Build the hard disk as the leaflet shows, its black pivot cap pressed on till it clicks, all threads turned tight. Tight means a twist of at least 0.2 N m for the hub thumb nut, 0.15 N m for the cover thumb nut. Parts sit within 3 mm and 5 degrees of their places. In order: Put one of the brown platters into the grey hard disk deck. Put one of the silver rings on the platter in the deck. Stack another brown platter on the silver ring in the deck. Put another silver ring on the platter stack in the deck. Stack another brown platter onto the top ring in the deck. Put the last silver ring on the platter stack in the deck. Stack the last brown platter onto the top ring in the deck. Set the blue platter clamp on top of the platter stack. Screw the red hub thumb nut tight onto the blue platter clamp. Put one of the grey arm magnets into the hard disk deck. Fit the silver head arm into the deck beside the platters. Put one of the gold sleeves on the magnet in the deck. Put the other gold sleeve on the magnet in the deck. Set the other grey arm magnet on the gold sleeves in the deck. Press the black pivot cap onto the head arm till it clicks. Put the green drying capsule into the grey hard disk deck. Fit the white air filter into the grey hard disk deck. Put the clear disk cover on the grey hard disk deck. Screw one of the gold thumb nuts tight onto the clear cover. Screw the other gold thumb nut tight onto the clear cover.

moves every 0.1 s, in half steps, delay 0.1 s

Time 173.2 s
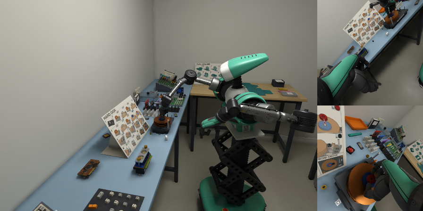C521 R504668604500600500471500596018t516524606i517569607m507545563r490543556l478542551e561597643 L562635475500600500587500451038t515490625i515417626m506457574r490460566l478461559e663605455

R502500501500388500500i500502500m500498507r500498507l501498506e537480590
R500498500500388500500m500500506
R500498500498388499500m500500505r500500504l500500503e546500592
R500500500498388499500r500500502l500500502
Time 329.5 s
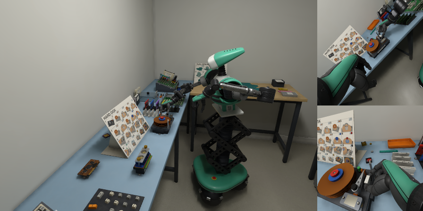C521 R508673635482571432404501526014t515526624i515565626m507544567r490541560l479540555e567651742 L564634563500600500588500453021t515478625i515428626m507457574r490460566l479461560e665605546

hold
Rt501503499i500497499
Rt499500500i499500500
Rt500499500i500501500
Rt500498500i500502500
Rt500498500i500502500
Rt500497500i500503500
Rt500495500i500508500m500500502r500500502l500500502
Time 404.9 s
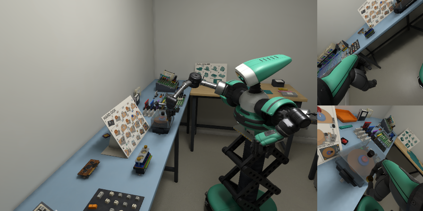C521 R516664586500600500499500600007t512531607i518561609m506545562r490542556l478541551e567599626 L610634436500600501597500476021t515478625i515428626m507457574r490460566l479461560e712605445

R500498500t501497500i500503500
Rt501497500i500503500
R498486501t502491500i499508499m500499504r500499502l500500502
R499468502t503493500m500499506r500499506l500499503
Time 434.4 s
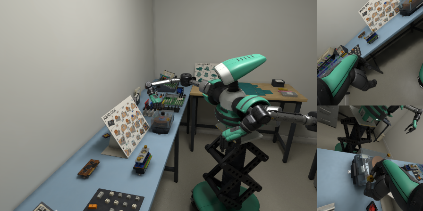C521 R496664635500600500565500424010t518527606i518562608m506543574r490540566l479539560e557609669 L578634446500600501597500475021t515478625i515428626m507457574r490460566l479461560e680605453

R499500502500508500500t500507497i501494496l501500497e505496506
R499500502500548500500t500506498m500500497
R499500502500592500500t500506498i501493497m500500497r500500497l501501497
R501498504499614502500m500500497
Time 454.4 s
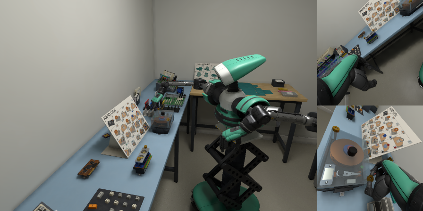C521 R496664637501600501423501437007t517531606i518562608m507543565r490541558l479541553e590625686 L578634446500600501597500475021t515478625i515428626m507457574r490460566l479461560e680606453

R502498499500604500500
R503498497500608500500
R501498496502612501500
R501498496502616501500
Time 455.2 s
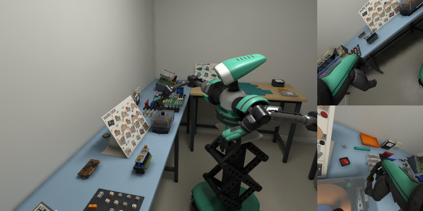C521 R497664637500600499442501581008t517531606i518562608m507544563r490542556l478542551e571614679 L578634446500600500597500475021t515478625i515428626m507457574r490460566l479461560e680605453

R499500498502620499500e421466434
R499500496501620498500e436458434 Le499502502
R499498498501600498500e455458445
R498498499501556498500
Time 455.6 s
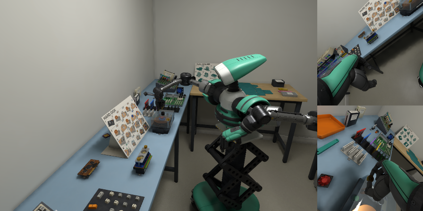C521 R497664636499600499525501597007t517531606i518562608m507544563r490542556l478542551e554606666 L578634446500600500597500474021t515478625i515428626m507457574r490460566l479461560e680604453

hold
R500498500
hold
Rt501503499i501495498r500501500
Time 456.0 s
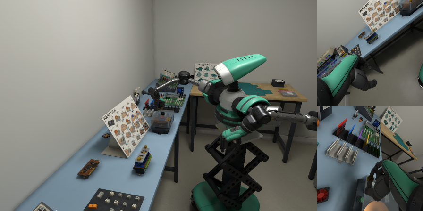C521 R497664636500600500548500588007t517531606i518562608m507544563r490542556l478542551e552603663 L578634446500600500597500475021t515478625i515428626m507457574r490460566l479461560e681604453

R501498498t500501500i500499500r500501500
R501498498500480500500t500499500i500501500r500499500
R501500498500438500500t500498500i500502500r500499500e524494524
R500500500500402500500t500497499i500502499 Le499506498
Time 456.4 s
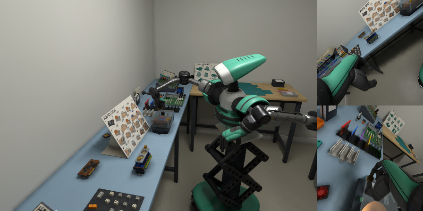C521 R497664636500600499537500593009t517530607i517564609m507544563r490542556l478542551e552603663 L578634446500600501597500475021t515478625i515428626m507457574r490460566l479461560e680604453

R500498500500386500500t500497500
R502500501500382500500t500496500i500504499m500499503r500499502l500499502
R500500500500382500500m500500506r500499506l500499503
R500500500500382500500m500499507l501498506
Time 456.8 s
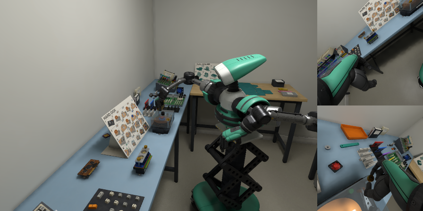C521 R497664636501600499456501590015t517526606i517568608m507544565r490541557l478541552e564607674 L578634446500600501597500474021t515478625i515428626m507457574r490460566l479461560e680605453

R499498502499384502500m500500506
R499498504499384502500i499500500m500500505r500500502l500500503
R499500504500386500500r500500502l500500502
R499502502500390500500i500499500m500500502r500500502l500500502e559526513
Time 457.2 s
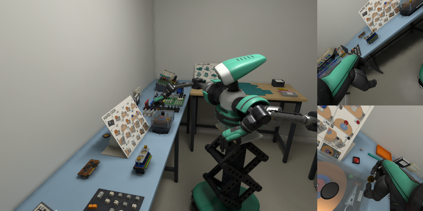C521 R497664636501600500403501525016t517525606i517569608m507543572r490540563l478540557e584622685 L578634446500600501597500474021t515478625i515428626m507457574r490460566l479461560e680605453

R498500501498394501500r500500502
R498500501498396501500r500500502
R498500501498396499500r500500502l500499501
R498500501498396499500
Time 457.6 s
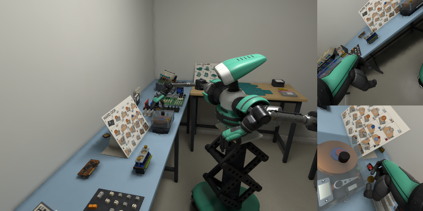C521 R497664636500600501414501449016t517525606i517568607m507543574r490540565l478540559e592626686 L578634446500600501597500475021t515478625i515428626m507457574r490460566l479461560e680605453

R498500499499392498500
R498500499499386498500
R499500498498382499500
R499500498498382499500e403452455
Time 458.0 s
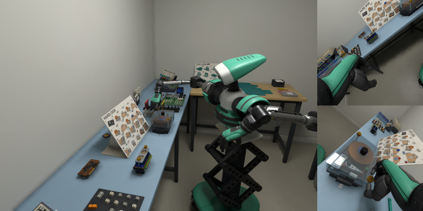C521 R496664636500600501479501402016t517525606i517568607m507543574r490540566l478539560e580619684 L578634446500600500597500475021t515478625i515428626m507457574r490460566l479461560e680605453

R501500498500382500500
R501498498500382500500e408462436
R502502499501416498500
R501500498501464498500
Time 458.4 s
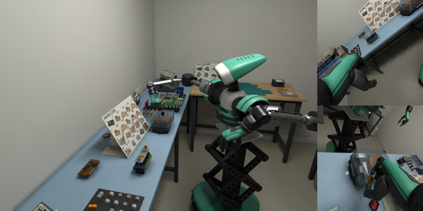C521 R496664635499600499559500419016t517525606i517568607m507543574r490540566l478539560e561610673 L578634446500600500597500475021t515478625i515428626m507457574r490460566l479461560e680605453

R501500502502492499500
R501498502
Rt500501500i500499500
Rt501505500i501495500
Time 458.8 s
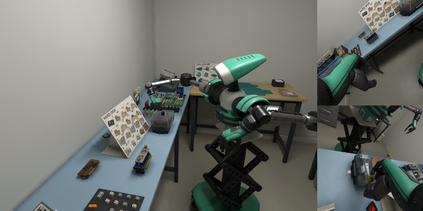C521 R496664636500600500565500424016t517525606i517568607m507543574r490540566l478539560e557609669 L578634446500600500597500475021t515478625i515428626m507457574r490460566l479461560e680605453

hold
R500500500i500495500
Rt500498500i500495500
Ri500495500
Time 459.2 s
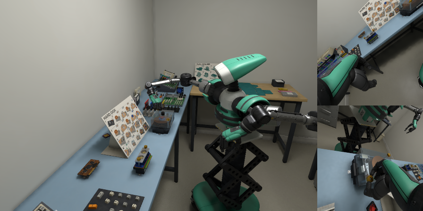C521 R496664635500600500565500424010t518529607i518563608m507543574r490540566l478539560e557609669 L578634446500600501597500475021t515478625i515428626m507457574r490460566l479461560e680605453

Rt500499500i500499500
Rt500503499i500498499m500500499r500500499l501500499
Rt500507498i501496497m500500497r500500497l501500497
Ri501495497
Rt500506498i501493497m500500497r500500497
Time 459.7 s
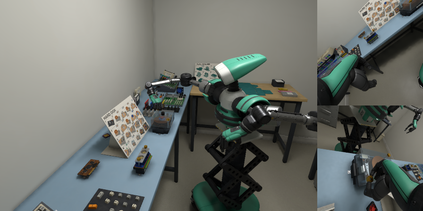C521 R496664635500600500565500424009t517529606i518561608m507543573r490540565l479539559e557609669 L578634446500600501597500475021t515478625i515428626m507457574r490460566l479461560e680605453

R500500500500534500500t500506498i501492497m500500497r500500497l501501497
R499500502500582500500m500500497
R501500502499610502500i501493497m500500497r500500497
R501500502499616502500t501506497m500500497r500500497l500500498
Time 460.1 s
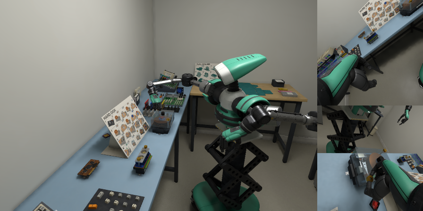C521 R496664636500600501542501409008t517530607i518561608m507543569r490540561l479540555e563611674 L578634445500600501597500474021t515478625i515428626m507457574r490460566l479461560e680605453

R501500502500618500500
R502500501500618500500m500500497r500501497l500500498e594552535
R502500499499616502500
R502500499499612502500e568540516
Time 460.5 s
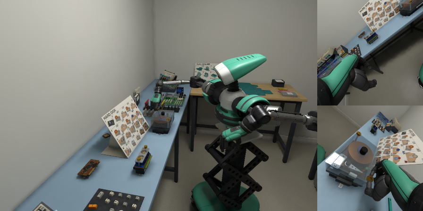C521 R496664636501600501458501409007t517530607i518562608m507543565r490540558l479540553e582620684 L578634446500600501597500474021t515478625i515428626m507457574r490460566l479461560e680605453

R504498499499606502500m500501499r499501499l500501499
R505498497499604502500
R503498497500604500500e500498500
R504498495500608500500m500501499r500502499l500501499
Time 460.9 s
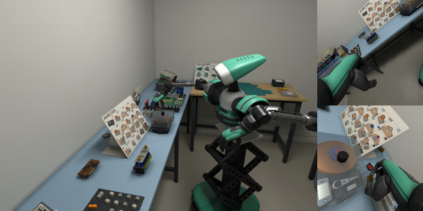C521 R496664637501600500406501467008t517531607i518562608m507544563r490541557l479541552e592625687 L578634446500600500597500475021t515478625i515428626m507457574r490460566l479461560e680605453

R504498495502612501500
R504500495502614501500
R502500494502616501500
R502500494502618499500e394446455
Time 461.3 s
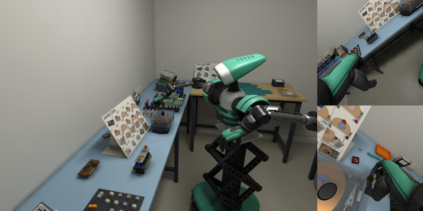C521 R497664637500600499411501546008t517531606i518562608m507545563r490543556l478542551e582620684 L578634446500600500597500474021t515478625i515428626m507457574r490460566l479461560e680605453

R502500494502618499500
R499498496502618499500e406454435 Le500500500
R499500496501618498500
R499500496501618498500e432460434 Le500504500
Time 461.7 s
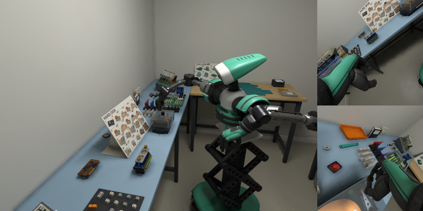C521 R497664637500600499477501597008t517531606i518562608m507545563r490543556l478542551e562610674 L578634446500600500597500474021t515478625i515428626m507457574r490460566l479461560e680605453

R499500496501608498500e449454439
R499498496502566499500
R499498498501524498500
hold
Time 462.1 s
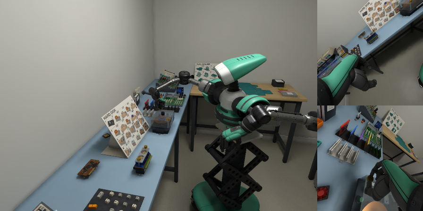C521 R497664636500600500546500589008t517531606i518563608m507545563r490543556l478542551e552603663 L578634446500600500597500475021t515478625i515428626m507457574r490460566l479461560e681605453

R499498498500500500500
hold
Rt500503498i501494497
Rt500501499i500498499
R501500498500488500500t500499500i500501500
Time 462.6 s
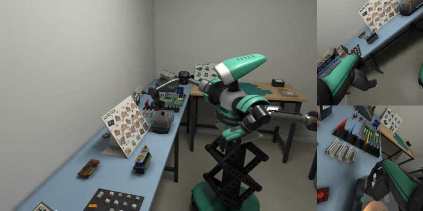C521 R497664636500600500548500588008t517531606i518563608m507545563r490543556l478542551e551603662 L578634446500600500597500475021t515478625i515428626m507457574r490460566l479461560e680605453

R500500500500448500500t500498500i500501500
R499500502500410500500t500497501i500501500e539500538
R499500502500392500500t500497500i500502500
R500500500500390500500t499496500i499505499m500499502r500499502l500499501
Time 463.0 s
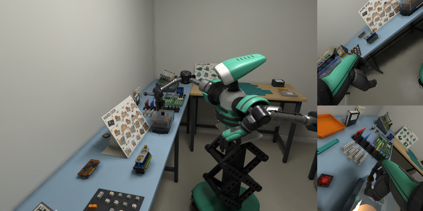C521 R497664636500600500504500600012t517529607i517565609m507545563r490543556l478542551e556603667 L578635446500600501597500474021t515478625i515428626m507457574r490460566l479461560e680605453

R501498498500388500500t500497500m500499506r500498504l500499504
R501500498500388500500m500498507r500497505l500499503
R500500500500390500500i500500499m500499507r500499506l501499505
R499498504500390500500i500499500m500500506
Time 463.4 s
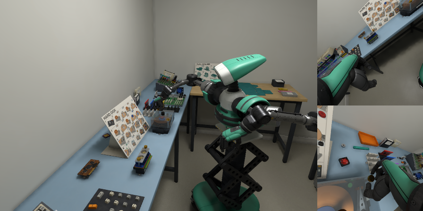C521 R497664636501600499429501571016t517525607i517570608m507543569r490540560l478540554e571613679 L578634446500600501597500475021t515478625i515428626m507457574r490460566l479461560e680605453

R499498504499388502500r500500504l500500503
R499500504499398502500l500500502
R499500504499440502500r500500502l500500502
R499500502499480502500
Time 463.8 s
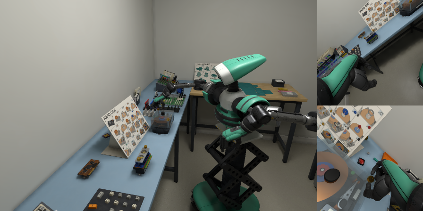C521 R497664636500600501400500503016t517525607i517569608m507544573r490540565l478540558e589626686 L578634446500600501597500475021t515478625i515428626m507457574r490460566l479461560e680605453

Rr500500501
hold
Rm499500501l501499501
hold
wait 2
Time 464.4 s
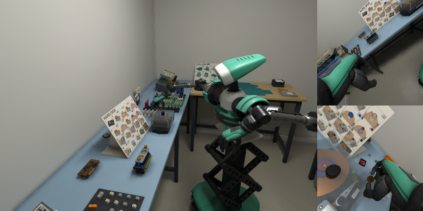C521 R497664636500600500400500500016t517525607i517569608m506544574r490540566l479539560e590627686 L578634446500600501597500474021t515478625i515428626m507457574r490460566l479461560e680605453

R499502502
R499504504
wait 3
Rt500505500i501495500
hold
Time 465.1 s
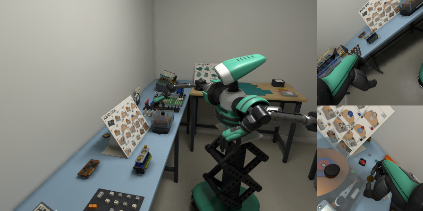C521 R496664637500600500400500500016t518525607i517569608m506544574r490540566l479539560e591627686 L578634446500600501597500475021t515478625i515428626m507457574r490460566l479461560e680605453

Ri501495500
Ri500495500
Rt499497500i500495500
Rt500501498i500496498
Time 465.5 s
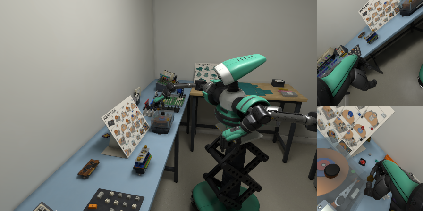C521 R496664637500600500400500500009t517529607i518564608m506544574r490540566l479539560e591627686 L578634446500600501597500475021t515478625i515428626m507457574r490460566l479461560e680605453

Rt501511494i502488492m501500497r500500497l500500498
R502500501t502521490i504481487
R504498501501524498500t502518491i504482488m500500497r500500497l501500497
R504498501501564498500t502520490i504479487m500500497r500500497l501501497
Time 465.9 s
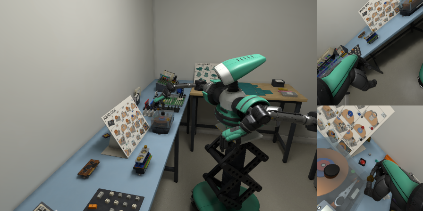C521 R496665637500600500400500502008t517530606i518563608m507544572r490540564l479539558e591627686 L578634446500600500597500475021t515478625i515428626m507457574r490460566l479461560e680605453

R502500499500594500500t503521489i505478486m500500497r500500497
R502500499500606500500t504523488i504476485m500500497r500500497l500500498
R502500499500608500500i504477485m500500497r500500497l500500498
R502500499500608500500e408442451
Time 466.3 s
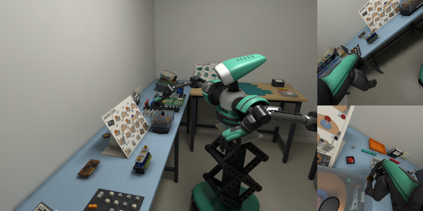C521 R497664637500600499423501564007t515531606i518562608m506544568r490540560l479539555e579619683 L578634446500600500597500475021t515478625i515428626m507457574r490460566l479461560e680605453

R502502499501608498500t506523487m500500497r500501497l500501498
R502502499501608498500
R502502499502584499500t508523486m500500497l500501498e443476452
R501502498502542499500
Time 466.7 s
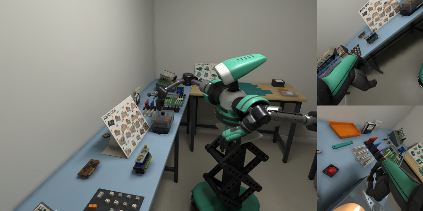C521 R497664637500600500490500599007t512531606i519562608m506544565r490541558l479540553e561609673 L578634446500600500597500475021t515478625i515428626m507457574r490460566l479461560e680605453

Rm500501498r499501499l500501499
hold
hold
Rt505512494i501487493
R500502500t500499500i500499500m500499501r501499500
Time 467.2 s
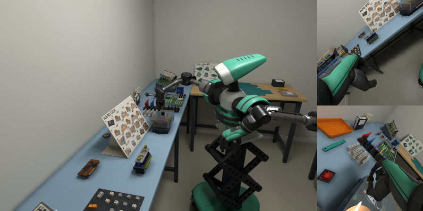C521 R497664636500600500500500600007t512532607i519562608m506545563r490542557l478541551e558607669 L578634446500600500597500475021t515478625i515428626m507457574r490460566l479461560e680605453

Ri500501500
Rt500498500i501502500
R500502500498500499500t500497500i500503500
Rt500497500i500503500
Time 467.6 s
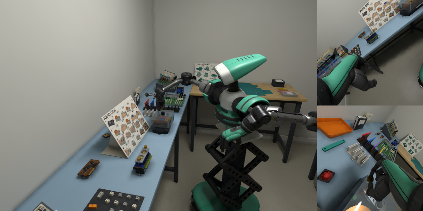C521 R497664636500600500500500600009t512530607i519563608m506544564r491541557l478541551e557607669 L578634446500600501597500475021t515478625i515428626m507457574r490460566l479461560e680605453

Rt502491501i499510500m500500504r500499502l500499501
Rt503486500i498515500m500500506r499501505l501498505
Rt503486500i497513500m500500506r499499505l500499504
Rt502489499i498504500m500500506l500499503
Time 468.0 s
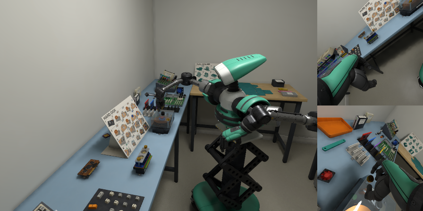C521 R497664636500600500500500600025t514519607i517575608m506543568r490541560l479540554e558607670 L578634446500600501597500475021t515478625i515428626m507457574r490460566l479461560e680605453

R500500500t503493499m500500505r500500502l500500502
Rt504495498i500498500r500500502
Rt504497498l501500502
Rt503498498i500499500r500500502
Rr500500502l500500502
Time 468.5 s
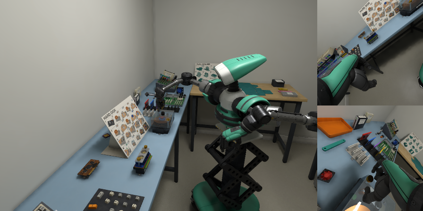C521 R497664636500600499500501600031t517514607i516576608m506543574r490540564l479539557e558607670 L578634446500600501597500475021t515478625i515428626m507457574r490460566l479461560e680605453

Rt501499497r500500502
Rt500500497
R499500502
R499486502
R498462501t499499498
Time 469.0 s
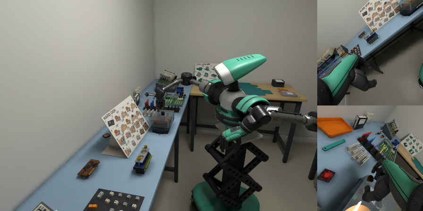C521 R497664637501600500500500600028t518517607i516576608m506543574r490540566l478540559e558607670 L578634446500600501597500475021t515478625i515428626m507457574r490460566l479461560e680605453

R485444516500486500500t499501500
R462438539500466500500t499501500
R449432560500452500500t499501500
R450426573500444500500
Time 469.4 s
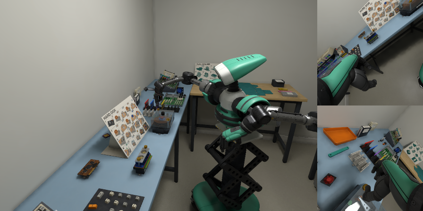C521 R492652642501600499484501599027t517518607i516575608m506543574r490540566l478540559e560606671 L578634445500600501597500474021t515478625i515428626m507457574r490460566l479461560e680605453

R488430569501440502500
R550442556501440502500
R594454544499444502500
R607456533500454500500
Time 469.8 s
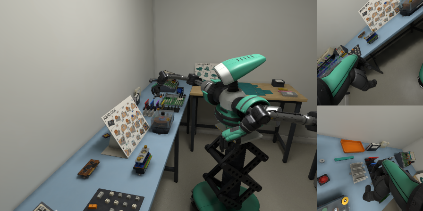C521 R495639655501600499444501583026t516518606i516575608m506543574r490540566l478540559e573612681 L578634446500600501597500474021t515478625i515428626m507457574r490460566l479461560e680605453

R596460521502470501500e570568518
R574468511501486498500e540544507
R545480503e522516504
R519492499501500498500
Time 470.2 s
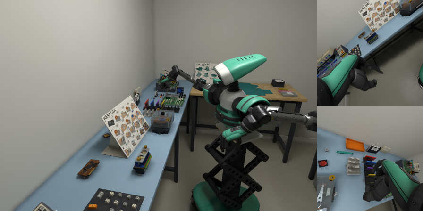C521 R513631659500600499429500570026t516518606i516575608m506543574r490540566l478540559e589626686 L578634446500600501597500475021t515478625i515428626m507457574r490460566l479461560e680605453

hold
hold
hold
hold
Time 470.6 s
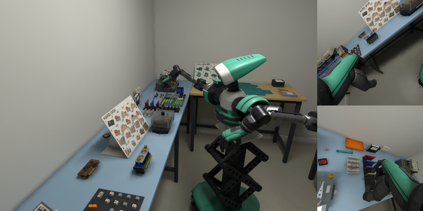C521 R514631659500600500429500571026t516518606i516575608m506543574r490540566l478540559e591626686 L578634446500600501597500474021t515478625i515428626m507457574r490460566l479461560e680605453

hold
hold
hold
hold
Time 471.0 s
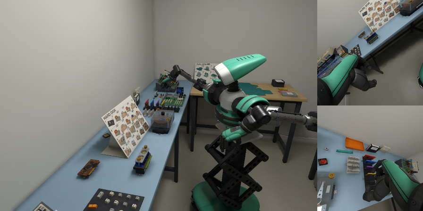C521 R514631659500600500429501571026t516518606i516575608m506543574r490540566l478540559e590626686 L578634446500600501597500475021t515478625i515428626m507457574r490460566l479461560e680605453

hold
hold
hold
hold
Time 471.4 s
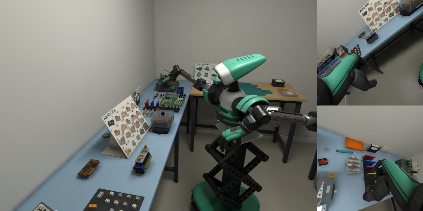C521 R514631659500600500429501571026t516518606i516575608m506543574r490540566l478540559e590626686 L578634446500600501597500475021t515478625i515428626m507457574r490460566l479461560e680605453

done
